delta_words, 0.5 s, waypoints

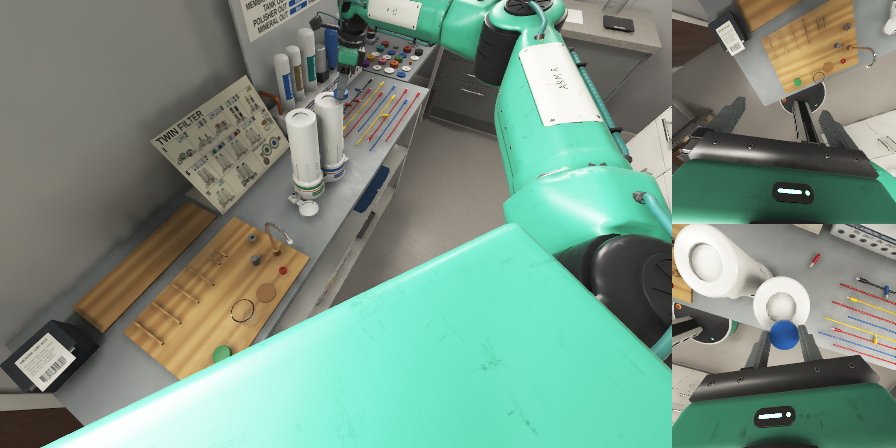R 15 412 741, -16 99 0, 3 0 100, 41. L -419 200 115, 0 100 0, 90 0 43, 110. Base. Head -25 57. Camera 749, 0 84 55, 100 0 0

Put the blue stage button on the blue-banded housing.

R left 33 down 4 away 2 tipleft 1 close 10 L right 0 B500500500 E500500
